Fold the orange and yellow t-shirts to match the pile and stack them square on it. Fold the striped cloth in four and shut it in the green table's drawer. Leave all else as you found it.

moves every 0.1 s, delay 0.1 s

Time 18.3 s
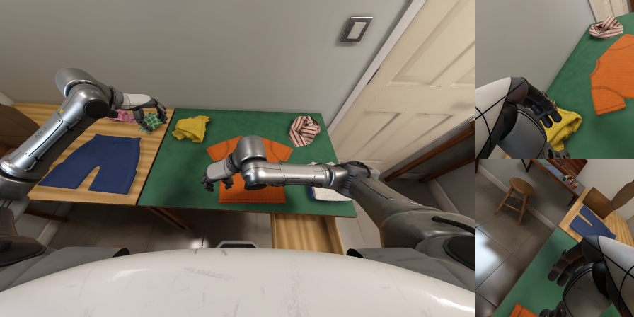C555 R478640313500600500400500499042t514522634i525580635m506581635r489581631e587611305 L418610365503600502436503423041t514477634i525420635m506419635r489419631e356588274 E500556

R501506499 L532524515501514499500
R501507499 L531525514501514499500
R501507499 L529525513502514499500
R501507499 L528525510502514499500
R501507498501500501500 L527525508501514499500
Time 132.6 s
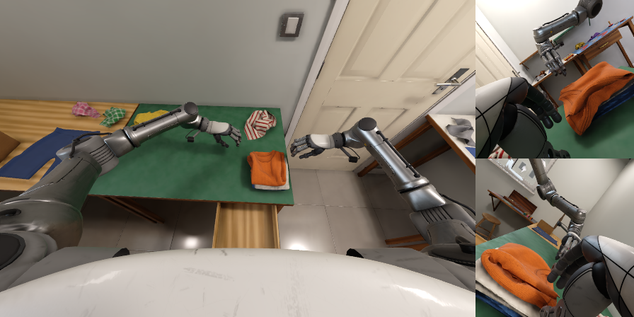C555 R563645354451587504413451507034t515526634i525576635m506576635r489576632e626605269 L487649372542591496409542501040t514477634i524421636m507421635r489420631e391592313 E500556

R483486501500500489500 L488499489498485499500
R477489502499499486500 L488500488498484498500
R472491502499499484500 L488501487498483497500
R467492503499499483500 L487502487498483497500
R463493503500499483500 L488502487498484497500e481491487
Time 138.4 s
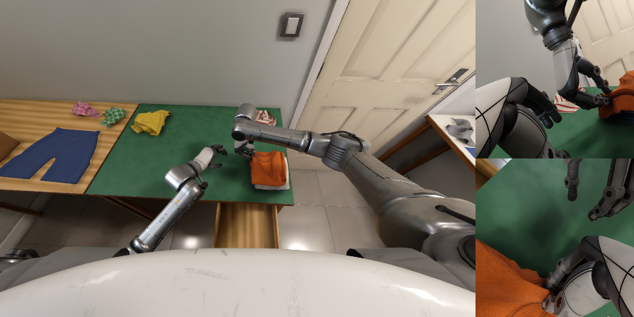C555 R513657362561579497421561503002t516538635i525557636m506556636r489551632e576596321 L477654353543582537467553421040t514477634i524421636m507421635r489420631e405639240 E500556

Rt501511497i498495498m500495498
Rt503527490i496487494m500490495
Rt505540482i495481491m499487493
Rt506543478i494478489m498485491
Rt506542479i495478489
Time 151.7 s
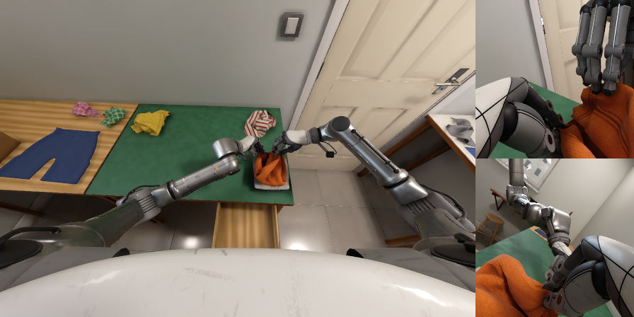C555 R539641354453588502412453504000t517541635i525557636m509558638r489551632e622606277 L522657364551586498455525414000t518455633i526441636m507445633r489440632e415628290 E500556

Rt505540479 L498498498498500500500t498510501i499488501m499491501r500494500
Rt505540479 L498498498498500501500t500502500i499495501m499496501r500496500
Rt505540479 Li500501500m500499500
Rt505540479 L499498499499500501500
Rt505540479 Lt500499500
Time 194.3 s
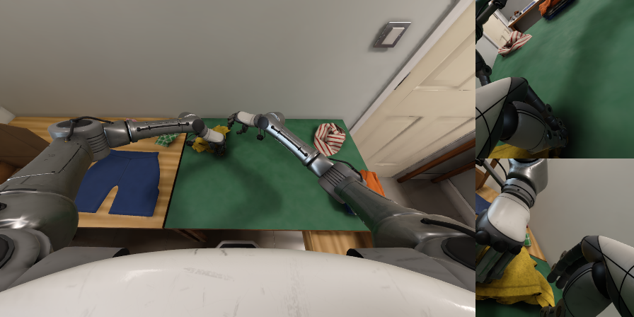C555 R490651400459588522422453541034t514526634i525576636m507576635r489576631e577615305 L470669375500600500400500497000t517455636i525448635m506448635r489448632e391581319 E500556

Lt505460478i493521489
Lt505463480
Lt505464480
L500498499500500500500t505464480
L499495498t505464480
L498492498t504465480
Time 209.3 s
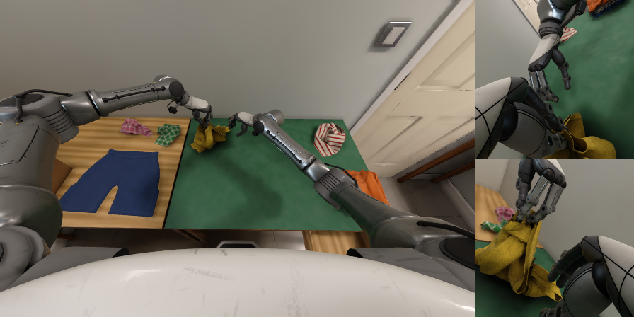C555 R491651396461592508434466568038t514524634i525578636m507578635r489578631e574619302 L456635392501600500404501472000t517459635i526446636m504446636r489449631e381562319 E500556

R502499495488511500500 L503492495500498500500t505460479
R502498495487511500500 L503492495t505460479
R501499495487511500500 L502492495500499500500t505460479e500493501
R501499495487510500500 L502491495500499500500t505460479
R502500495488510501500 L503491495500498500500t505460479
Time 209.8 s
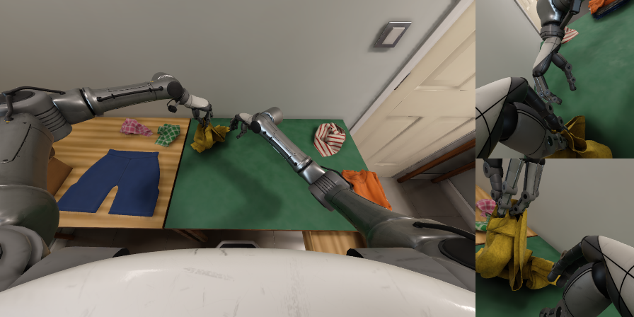C555 R492651394460592494449483585038t514524634i525578636m507578635r489578631e570621300 L456632390500600500405500470000t517459635i526446636m504446636r489449631e380559318 E500556

R503499495488510501500 L503493494t505460479
R502499494489509500500 L503493495500499500500t505460479
R502499495489509500500 L502493495501499500500t505460479
R502500496490508500500 L502493495t505460480
R502499496491508500500 L502493496500499501500t505460480
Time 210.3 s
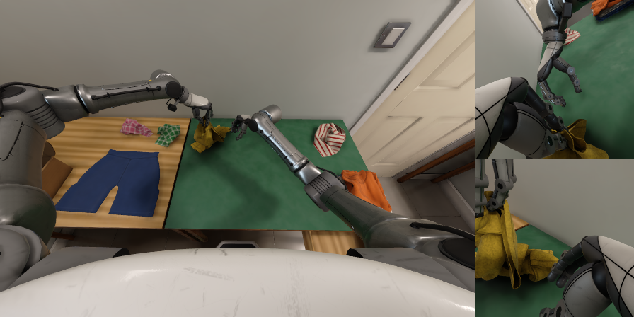C555 R493652391457589482465502594038t514524634i525578636m507578635r489578631e567622300 L457629388500600500405500468000t517459635i526446636m504446636r489449631e378557317 E500556

R502499496492507500500e497497505 L502494497t505460479
R501499496493505500500e501496506 L502495497500499500500t505460479
R501499498496503500500e502496505 Lt505460479
Lt505460480
R501499499 Lt505460480
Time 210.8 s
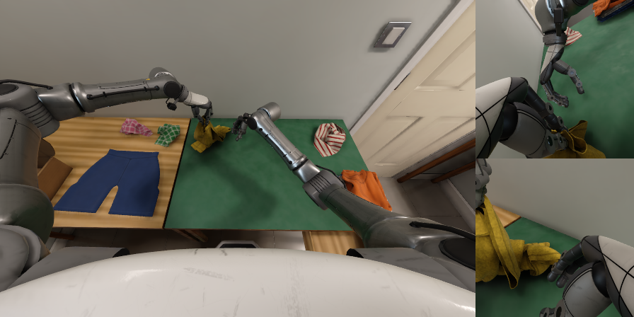C555 R493651390455586476475514596038t514524634i525578636m507578635r489578631e566621301 L458627387500600500406500466000t517459635i526446636m504446636r489449631e377555316 E500556

Lt505460479
Lt505460479
Lt505460479
Lt505460480
Lt505460480
Lt505460479
R498500497501502501500 Lt505460479
R495501495501504501500 Lt505460479
R491502494502506502500 Lt505460480
R488502494503508503500e494508491 Lt505460480
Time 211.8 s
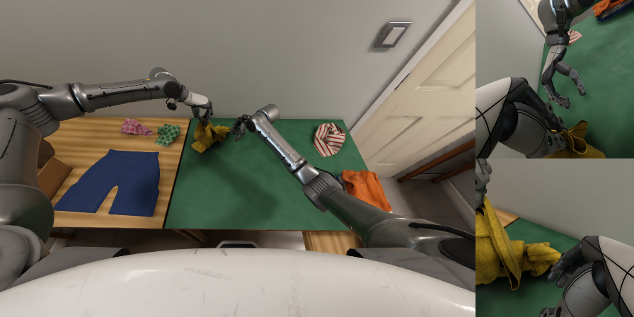C555 R491652389452585479480512597038t514524634i525578636m507578635r489578631e564623299 L458627387500600500406500466000t517459635i526446636m504446636r489449631e377555316 E500556

R487503493503509503500e497507491 Lt505460479
R486502494503510503500e498505493 Lt505460479
R484503495503510503500e497505493 Lt505460479
R483504496504511504500e495505494 Lt505460480
R482504497504511503500e492505495 Lt505460480
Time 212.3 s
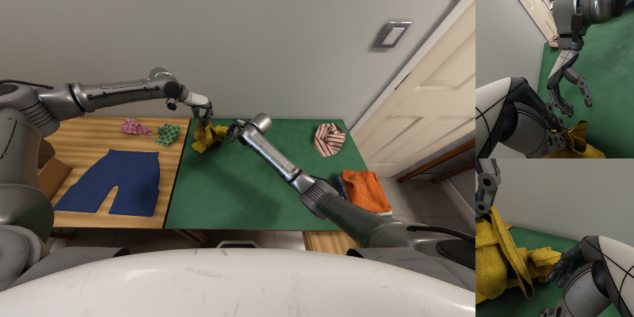C555 R484654387446584491495507600038t514524634i525578636m507578635r489578631e564626295 L458627387500600500406500466000t517459635i526446636m504446636r489449631e377555317 E500556

R482503498504511502500e489504496 Lt505460479
R482503499504510502500e487502498 Lt505460479
R484503500504510501500e488500500 Lt505460479
R484501501503508501500e488498503 Lt505460480
R486500502502505501500e489496507 Lt505460480
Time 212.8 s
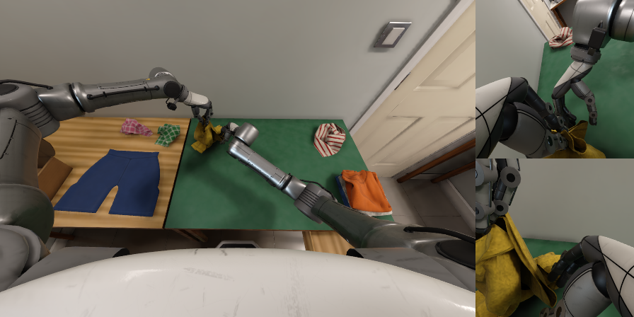C555 R474656388443582507513501599038t514524634i525578636m507578635r489578631e559628293 L458627387500600500406500466000t517459635i526446636m504446636r489449631e377555317 E500556

R488500503501503500500e491494509 Lt505460479
R490500503500502500500e493493510 Lt505460479
R494498502 Lt505460479
R498498500 Lt505460480
Lt505460480
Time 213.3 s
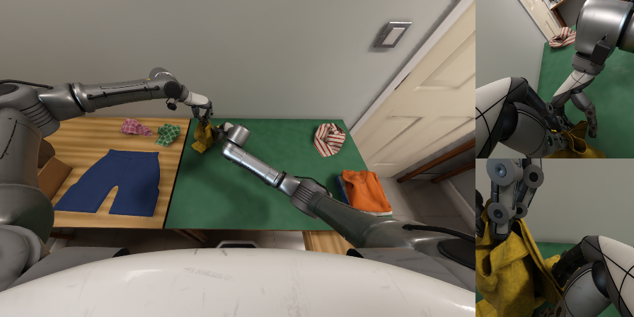C555 R469656390444582510517500599038t514524634i525578636m507578635r489578631e555626296 L458627387500600500406500466000t517459635i526446636m504446636r489449631e377555316 E500556

Lt505460479
R501499499 Lt505460479
Lt505460479
Rt501503500i500497500m500498500r500498500 Lt505460480
R501498499t501506500i500494500m500495500r500496500 Lt505460480
R501497499i500494500r500496500 Lt505460479
R501497499t501505500i500494500m500495500r500496500 Lt505460479
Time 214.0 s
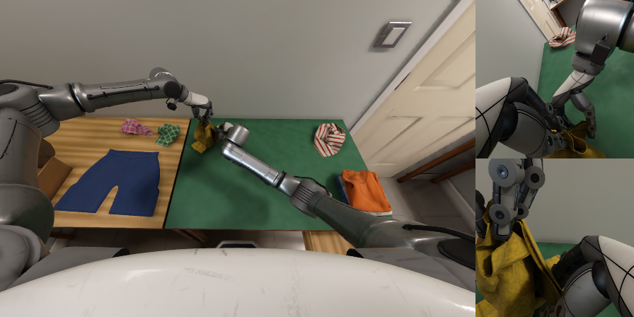C555 R469656390444582510517500599030t515528634i525573636m507575635r489575631e555626296 L458627387500600500406500466000t517459635i526446636m504446636r489449631e377555317 E500556

R501497499t501504500i500494500m500495500r500496500 Lt505460479
Rt501504500i500494500m500495500r500496500 Lt505460480
Rt501504500i500494500m500495500r500496500 Lt505460480
Rt501504500i500494499m500495500r500496500 Lt505460479
Rt501504500i500493499m500495500r500496500 Lt505460479
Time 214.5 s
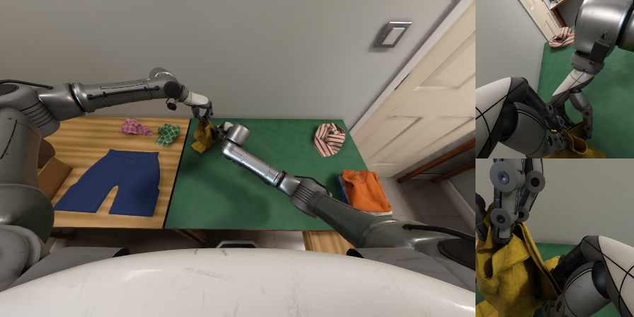C555 R469655390444582510517500599015t516534634i525564636m507567635r489569631e555626296 L458627387500600500406500466000t517459635i526446636m504446636r489449631e377555317 E500556

Rt501504500i500494500m500495500r500496500 Lt505460479
Rt501504500m500495500r500496500 Lt505460480
Rt501504500i500495500m500495500r500496500 Lt505460480
Rt501504500i500494499m500495500r500495500 Lt505460479
Rt501504500i500494499m500495500r500495500 Lt505460479
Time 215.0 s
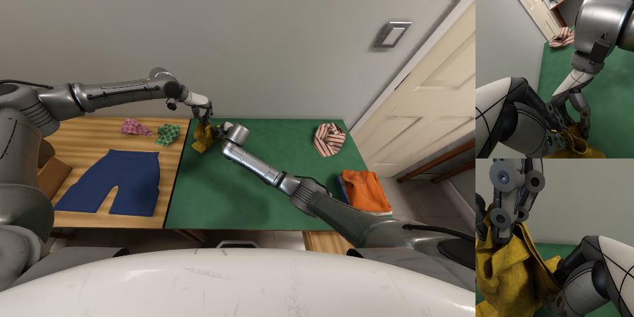C555 R469655390444582510517500599000t517540634i525555636m507558635r489561631e555626296 L458627387500600500406500466000t517459635i526446636m504446636r489449631e377555317 E500556

Rt501505500m500495500r500495500 Lt505460479
Rt501506500m500494500r500495500 Lt505460480
Rt501505499m500498499r500495500 Lt505460480
Rt502521492i496488495m499493496r500495500 Lt505460479
Rt504535484i494481491m499488493 Lt505460479
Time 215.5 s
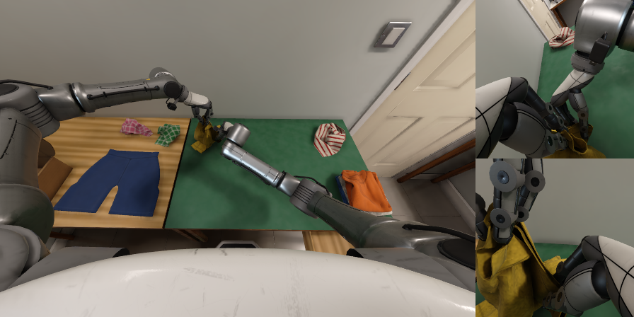C555 R469655390444582510517500599000t517541636i526554636m507555637r489554631e555626296 L458627387500600500406500466000t517459635i526446636m504446636r489449631e377555317 E500556

Rt506542478i493477488m499486492 Lt505460479
Rt506541479 Lt505460480
Rt505540479 Lt505460480
Rt505539479m503490495 Lt505460479
Rt505538479 Lt505460479
R502499498t505538479 L502499497t505460479
R506497494500499499500t505538479e513495506 L503500494500498500500t505460480
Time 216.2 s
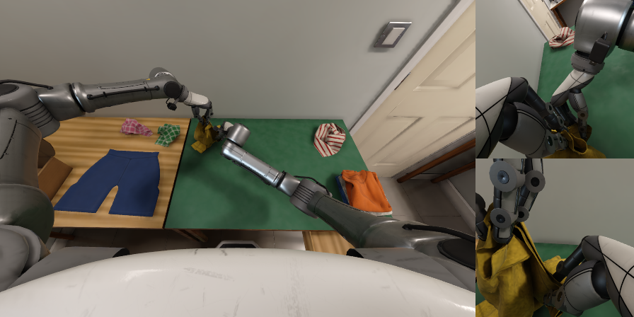C555 R469655390444582510517500599000t517545635i526555636m503550634r489549630e555626296 L458627387500600500406500466000t517459635i526446636m504446636r489449631e377555317 E500556

R511495490500498498500t505538479e523493509 L505502490500497500500t505460480
R514494488500497498500t505538479e524494506 L507504488500496500500t505460479
R515495486500496498500t505538479e519499499 L507505486500496501500t505460479
R516495484499495497500t505538479e515502494 L507506485500496500500t505460479
R517495483499495497500t505538479 L507507484501496500500t505460480
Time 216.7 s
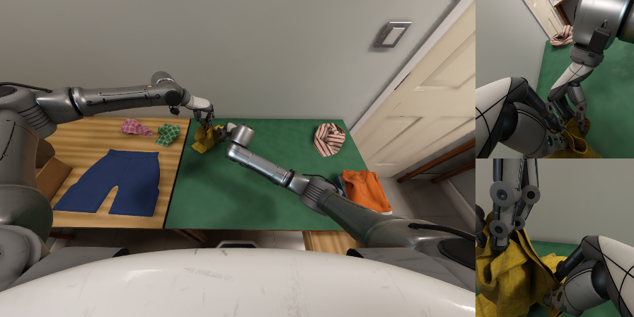C555 R474654385446584508514499599000t518545635i526555636m503550634r489549630e564624297 L460628383500600500408500462000t517459635i526446636m504446636r489449631e376556315 E500556

R517495482500495497500t505538480 L508509483500495500500t505460480
R519496482500495496500t505538480 L509511482500494500500t505460480
R519496481499494496500t505538479 L510512481500494500500t505460479
R520497480499494496500t505538480 L509513480500494500500t505460479
R519498479499494496500t505538480 L509514480500494500500t505460480
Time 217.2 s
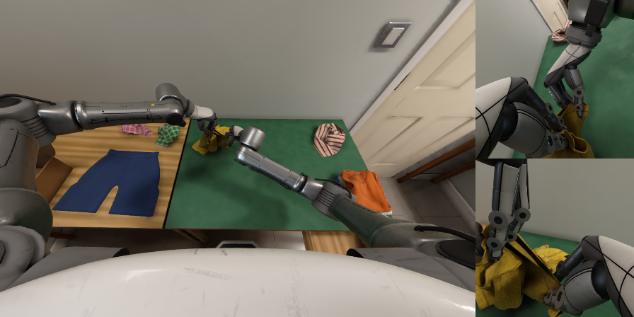C555 R483652376451587503505499600000t518545635i526555636m503550634r489549630e574625293 L464634375500600500411500454000t517459635i526446636m504446636r489449631e373561312 E500556

R520499479500494495500t505538480 L510516480500494500500t505460480
R519500480500493495500t505537480 L510519480500494500500t505460480
R519502480500493495500t505537480e525492497 L509522481500493500500t505460480
R519503479500493494500t505537480 L510524480501493500500t505460480
R519504479500493494500t505537480 L509525480501494500500t505460480
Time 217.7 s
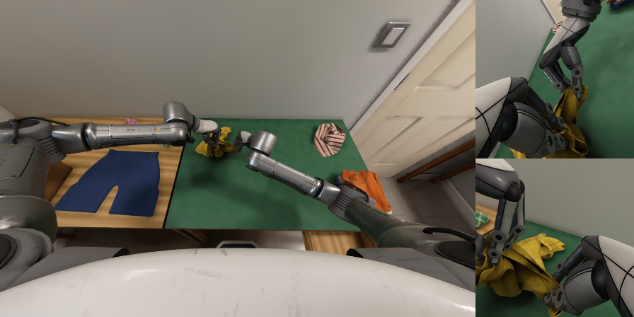C555 R493652366458591498494499600000t518545634i526555636m503550634r489549630e587624290 L468643365500600500417499444000t517459635i526446636m504446636r489449631e373573308 E500556

R517504479500493495500t505537480 L509524480500494500500t505460480
R516504479500493495500t505537480 L508523480500493500500t505460480
R515504478500493494500t505537480 L508520479500493500500t505460480
R514504478500494494500t505537480 L506517478501494500500t505460480
R512505478501494495500t505537480 L505514478501494500500t505460480
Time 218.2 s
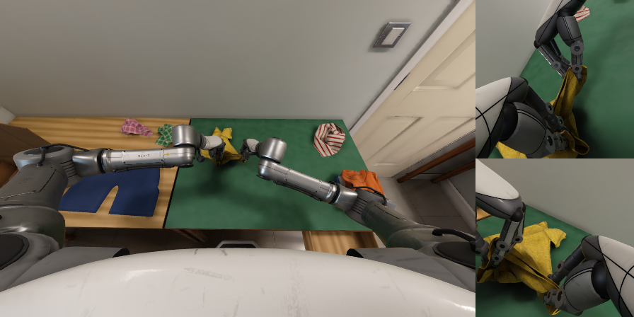C555 R502655354469595494481500598000t518546634i527556636m503550634r489549630e598621285 L473656355500600500425500434000t517459635i526446636m504446636r489447632e375592300 E500556

R510505478501494495500t505537480 L503512478500494500500t505460480
R509505478501494495500t505536480 L503510478500494500500t505460480e502517487
R508505478501494495500t505536480 L502509479500494500500t505460479
R508506479501495495500t505536480e511497495 L501509480500495501500t505460479r500507497
R507505480501496496500t505535480 L500507481500495501500t505460479
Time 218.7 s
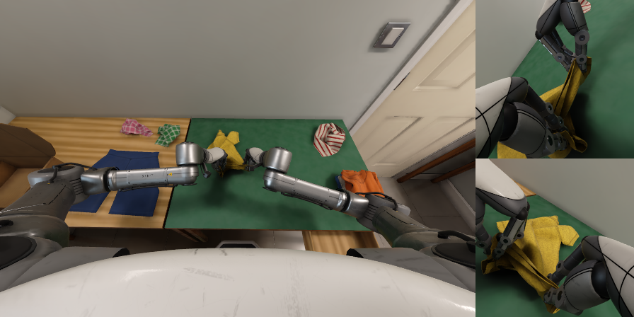C555 R506658345477597494472500596000t518547634i527557637m503550634r489549630e603620281 L475661345501600500431501428000t517459635i526446636m504446636r489446632e376600294 E500556

R506505483501496496500t505535480 L500506483500496501500t505460480
R505503486501497497500t504535480 L500504486500496500500t505460480
R503502491500498498500t504535481 L499503492t505460479
Rt504535481i491473487 Lt505460479
Rt504535481 Lt505460479
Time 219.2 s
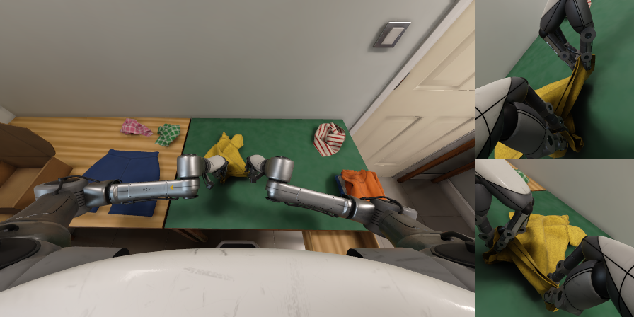C555 R509660337484599494466500594000t518548634i527558637m503550634r489549630e605620279 L476663337501600501435501424000t517459635i526446636m504446636r489448632e376606288 E500556

Rt504534481 L497500501t505460480
Rt504534481 Lt505460480
Rt504534481 Lt505460479
Rt504534481 Lt505460479
Rt504534481 Lt505460479
Rt504534481 Lt505460480
Rt504534481 L500499499500500500500t505460480
Rt504534481 Lt505460479
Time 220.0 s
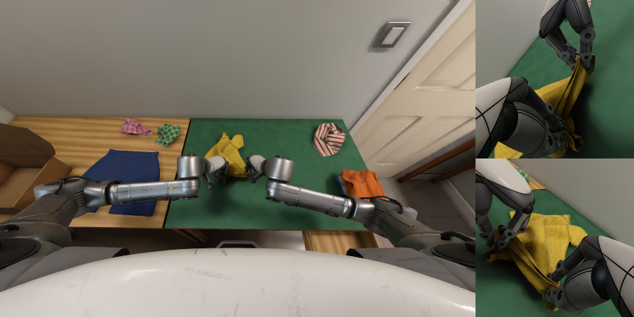C555 R509661337484599494466500594000t518548634i528558637m503550634r489549630e606620279 L476663337501600500435501424000t517459635i526446636m504446636r489448632e376606288 E500556

Rt504534481 Lt505460479
Rt504534481 Lt505460479
Rt504534481 Lt505460480
Rt504534481 Lt504466483i494517492m501510494r500502498
Rt504534481 Lt501487494i498498500m501497498r499490500
Rt504534481 Lt498510499i500483500m501484499r499478501
Rt504534481 Lt497518500i500479500m501484500r500479500
Rt504534481 Lt496521500i499480498m502483499r500486499
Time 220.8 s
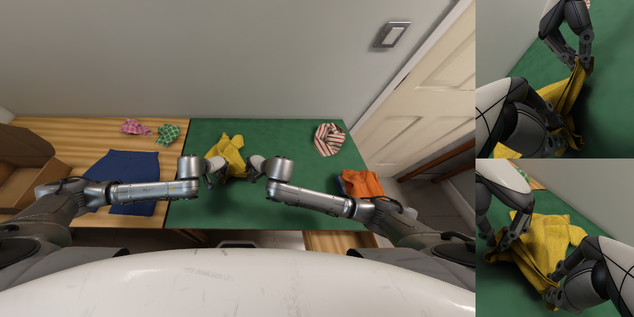C555 R509660337484599494466500594000t518548634i528558637m503550634r489549630e606620279 L476663337501600500435501424003t517458633i526440636m505438635r489436632e376606288 E500556

Rt504534481 Lt498510500i498490499m502490500r500493499
Rt504534481 Lt500502500i499497500m501496500r500498500
Rt504534481 Li500501501
Rt504534481
Rt504534481
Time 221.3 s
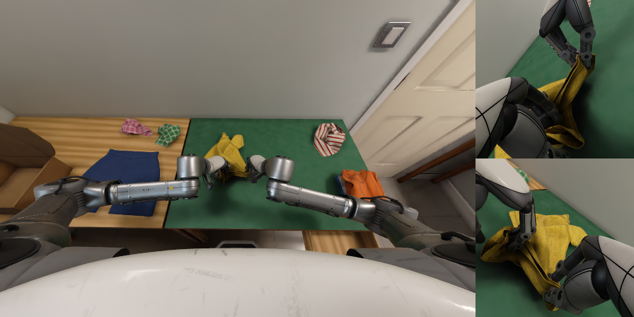C555 R509660337484599494466500594000t518548634i528558637m503550634r489549630e606620279 L476663337501600500435501424037t514476634i525422635m507423635r489422631e376606288 E500556

Rt504534481
Rt504534481
Rt504534481
Rt504534481
Rt504534481 L499498499
Rt504534481 L496495498500499501500
Rt504534481 L495492496
Rt504534481 L496490494500499501500
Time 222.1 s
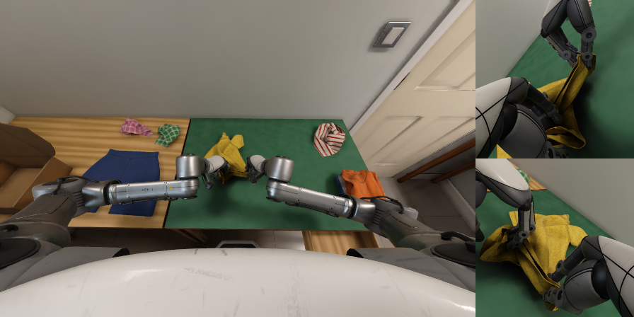C555 R509660337484599494466500594000t518548634i528558637m503550634r489549630e606620279 L475661337500600500436500423037t514476634i525423636m507423635r489422632e375605288 E500556

Rt504534481 L496489493500499501500
Rt504534481 L496487492500498501500
Rt504534481 L496487492
Rt504534481 L496487492
Rt504534481 L497489493499499500500
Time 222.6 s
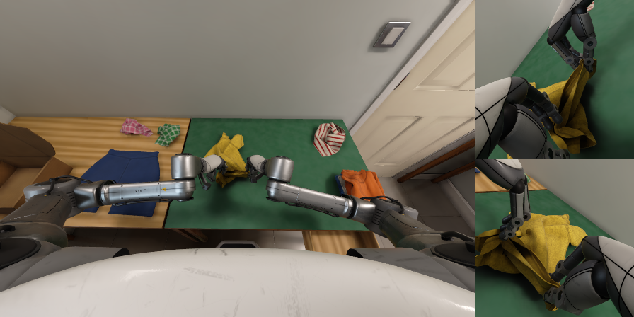C555 R509660337484599494466500594000t518548634i528558637m503550634r489549630e606620279 L473656334499600500438500422037t514476634i525423636m507423635r489422632e373603287 E500556

Rt504534481 L497491494
Rt504534481 L498494496
Rt504534481 L499496498
Rt504534481
Rt504534481
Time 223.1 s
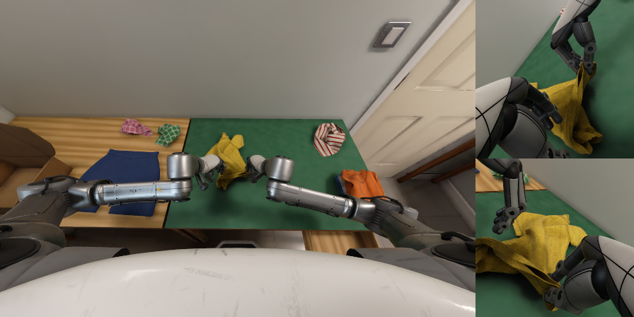C555 R509660337484599494466500594000t518548634i528558637m503550634r489549630e606620279 L472653332499600499438499421037t514476634i525423636m507423635r489422632e371602287 E500556

Rt504534481
Rt504534481
R501499499t504534481
R505500498501499500500t504534481
R509501497501499499500t504534481
R514501497501498498500t504534481
R517502496501498497500t504534481
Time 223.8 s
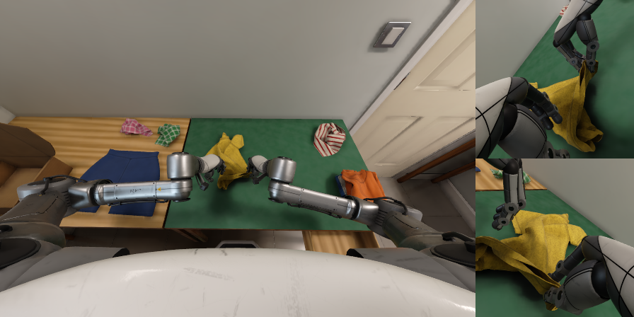C555 R511661337485599495465500594000t518548634i528558637m503550634r489549630e607619278 L472653332499600499438499421037t514476634i525423636m507423635r489422632e372602287 E500556

R519502496501497497500t504534481
R521503496501497497500t504534481
R522503496501497497500t504534481
R523503495501497497500t504534481
R523502496502497497500t504534481
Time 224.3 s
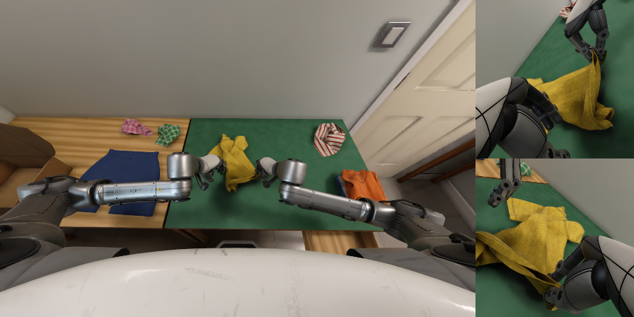C555 R522662335490599496460500592000t518548634i528558637m503550634r489549630e615615274 L472653332499600499438499421037t514476634i525423636m507423635r489422632e371602287 E500556

R523502497502497496500t504534481
R522502497502497496500t504534481e516486495
R521502497501498497500t504534481e515485496
R520502497501498497500t504534481
R519502497501498497500t504534481
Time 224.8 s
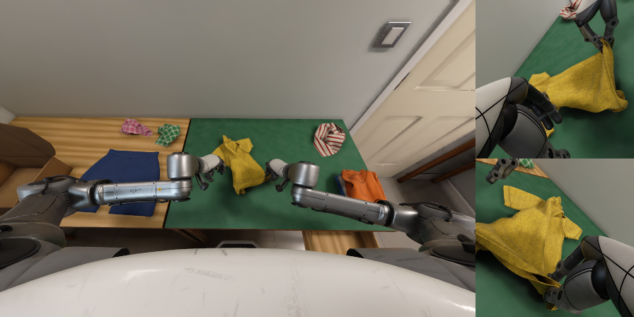C555 R533664334496600499456500590000t518548634i528558637m503550634r489549630e623608270 L472653332499600499438499421037t514476634i525423636m507423635r489422632e371602287 E500556

R516502498501498498500t504534481
R513501498501498498500t504534481
R508500498t504534481
Rt504534481
Rt504534481
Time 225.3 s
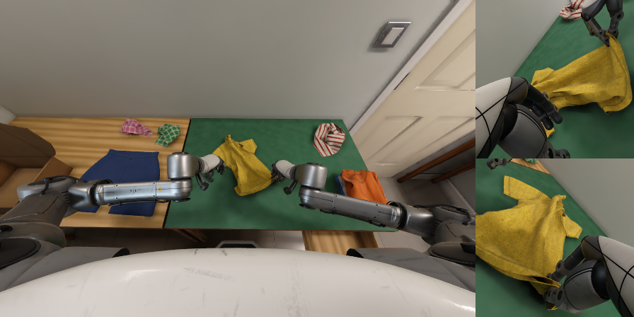C555 R540665334500600500453500588000t518548634i528558637m503550634r489549630e628604268 L472653332499600499438499421037t514476634i525423636m507423635r489422632e371602287 E500556

Rt504534481
Rt504534481
Rt504534481
Rt504534481
R499499500t504534481
Rt504534481
R499499499t504534481
Rt504534481
Rt504534481
Rt504534481
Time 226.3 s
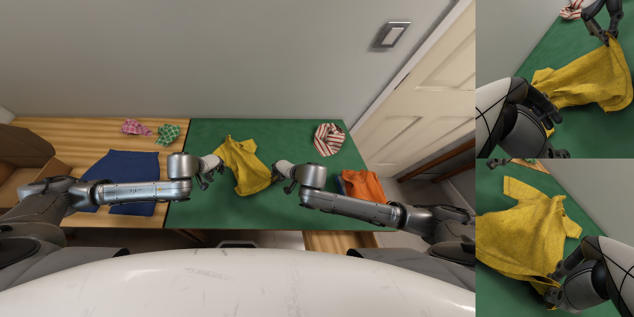C555 R540665334500600500453500588000t518548634i528558637m503550634r489549630e628604268 L472653332499600499438499421037t514476634i525423636m507423635r489422632e371602287 E500556

Rt504534481 L502500497500501501500
Rt504534481 L505500493500504501500
Rt504534481 L508500489499508501500
Rt504534481 L509501487498510502500
Rt504534481 L511503486498512502500
Rt504534481 L512505486498513502500
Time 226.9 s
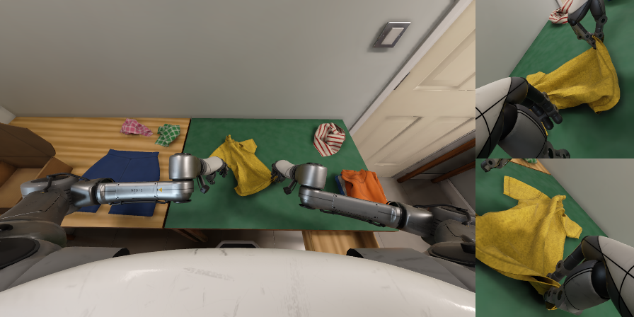C555 R540665334500600500453500588000t518548634i528558637m503550634r489549630e628604268 L474653328497600498431497427037t514476634i525423636m507423635r489422632e373601289 E500556

Rt504534481 L514506486497514502500
Rt504534481 L514507488497515503500
Rt504534481 L515507491497515503500e512491523
Rt504534481 L515509494497514503500
Rt504534481 L515511496498513504500
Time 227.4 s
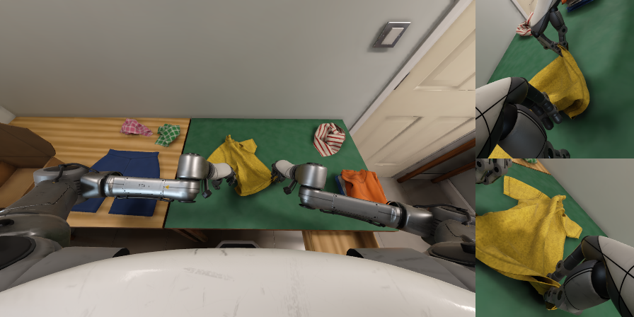C555 R540665334500600500453500588000t518548634i528558637m503550634r489549630e628604268 L481657322491600496416490447037t514476634i525423636m507423635r489422632e377599297 E500556

Rt504534481 L514513497498512504500
Rt504534481 L512514497498510503500
Rt504534481 L508514498498507502500
Rt504534481 L504513498499505501500
Rt504534481 L501512498
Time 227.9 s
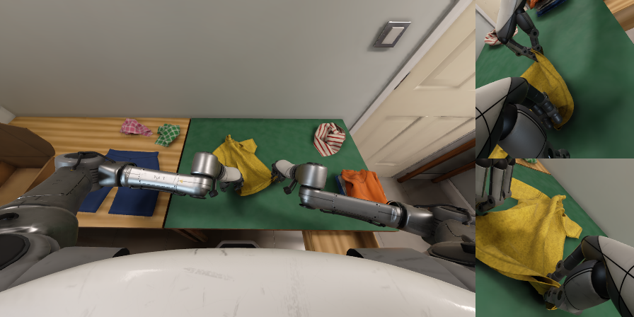C555 R540664334500600500453500588000t518548634i528558637m503550634r489549630e628603268 L487664321484598494408483465037t514476634i525423636m507423635r489422632e386598306 E500556

Rt504534481 L500509498
Rt504534481
Rt504534481
Rt504534481
Rt504534481
Rt504534481
Rt504534481
Rt504534481 L499500499
Rt504534481
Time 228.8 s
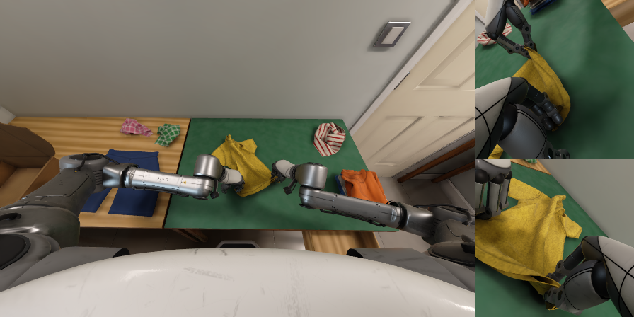C555 R540664334500600500453500588000t518548634i528558637m503550634r489549630e628603268 L488668321484599494407483467037t514476634i525423636m507423635r489422632e386599305 E500556

Rt504534481
Rt504534481
Rt504534481
Rt504534481
Rt504534481
Rt504534481 L499500499
Rt504534481
Rt504534481 L499501499
Rt504534481
Rt504534481 L498501498500497500500i500499499
Rt504534481 L497501497500493501500
Rt504534481 L496501496500490501500
Rt504534481 L495500495500489500500
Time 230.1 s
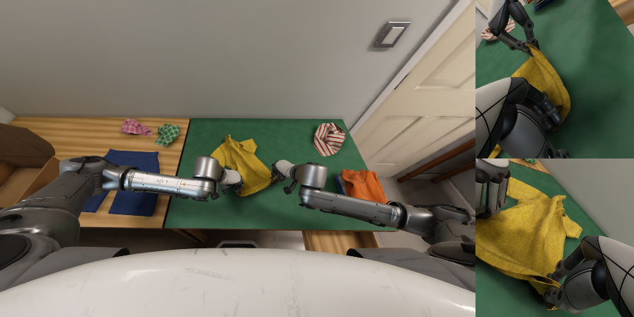C555 R540664334500600500453500588000t518548634i528558637m503550634r489549630e628603268 L487668320484598493410482461037t514476634i525423635m507423635r489422632e386601303 E500556

Rt504534481 L494500495500487500500i500500501
Rt504534481 L494500495501486500500
Rt504534481 L494500494501485501500
Rt504534481 L494500494500485501500
Rt504534481 L494500495500485500500
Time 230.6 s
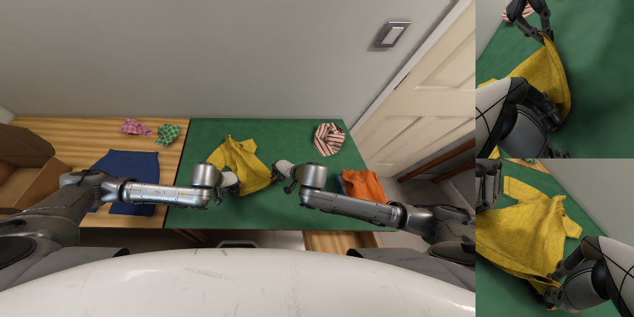C555 R540664334500600500453500588000t518548634i528558637m503550634r489549630e628603268 L485668318486599490421483441037t514476634i525423635m507423635r489422632e384607296 E500556

Rt504534481 L494500495500485500500
Rt504534481 L494501495500486501500
Rt504534481 L494500495500487501500
Rt504534481 L495500495500489500500
Rt504534481 L496500496501491500500m500499501
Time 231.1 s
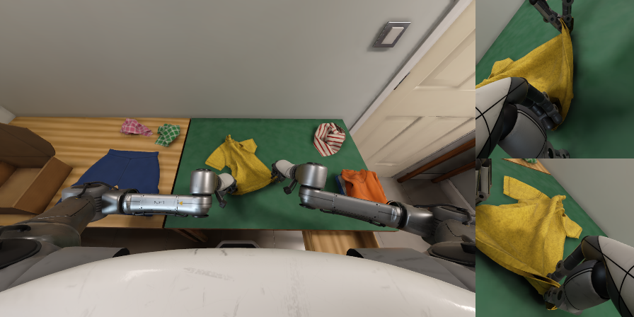C555 R540664334500600500453500588000t518548634i528558637m503550634r489549630e628603268 L482668316489598486438482423037t514476634i525423635m507423635r489422632e384613288 E500556

Rt504534481 L498500498501494501500
Rt504534481
Rt504534481
Rt504534481 Li499500500m499500500
Rt504534481 L499499499
Rt504534481 L499497499501504499500
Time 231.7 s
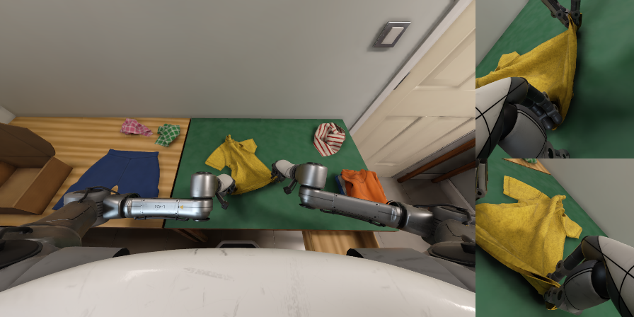C555 R540664334500600500453500588000t518548634i528558637m503550634r489549630e628603268 L482668315490599486444483419037t514476634i525423635m506423636r489422632e385616285 E500556

Rt504534481 L498495500502508498500
Rt504534481 L498493500503511497500i501500500m501500499
Rt504534481 L499493500503512496500
Rt504534481 L500495501503514496500
Rt504534481 L501498502503516496500
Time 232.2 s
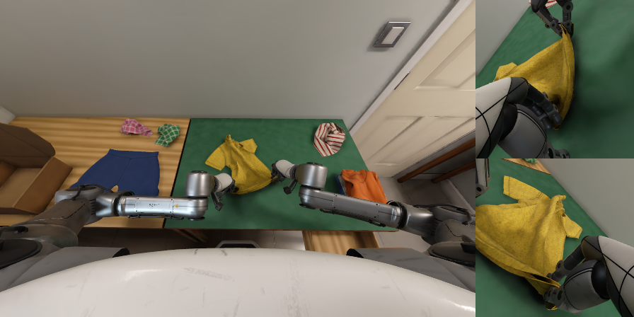C555 R540664334500600500453500588000t518548634i528558637m503550634r489549630e628603268 L481666316491599491433488427037t514476634i525423635m506423635r489422632e381612286 E500556

Rt504534481 L501499503503517496500
Rt504534481 L503499504502517495500
Rt504534481 L504499504502517495500
Rt504534481 L504500504502516495500
Rt504534481 L503502504502515495500
